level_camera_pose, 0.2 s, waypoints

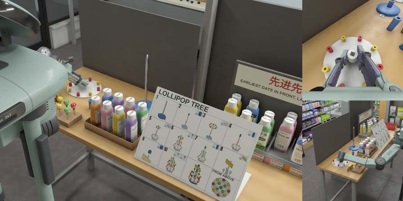R -312 907 1513, 76 64 9, 11 0 -99, 25. Base. Camera 946, 2 55 83, 100 -4 0
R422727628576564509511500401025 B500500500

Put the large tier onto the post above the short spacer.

R422725628576564509511500401017
